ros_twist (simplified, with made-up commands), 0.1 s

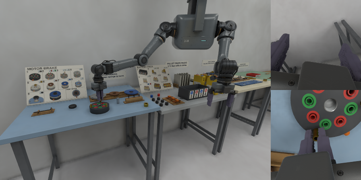R 418 -716 901, 0 0 -100, 76 -65 0, 11. L 534 25 944, 0 0 -100, 0 -100 0, 94. Base. Camera 1236 -384 1238, -95 -9 -31, -10 100 0

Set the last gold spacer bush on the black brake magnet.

right_twist: {linear: {x: 0.005, y: 0.004, z: -0.025}, angular: {x: 0.00, y: 0.00, z: 0.00}}
right_gripper: {position: 0.006}
left_twist: {linear: {x: 0.000, y: 0.000, z: 0.000}, angular: {x: 0.00, y: 0.00, z: 0.00}}
left_gripper: {position: 0.094}
cmd_vel: {linear: {x: 0.000, y: 0.000}, angular: {z: 0.00}}
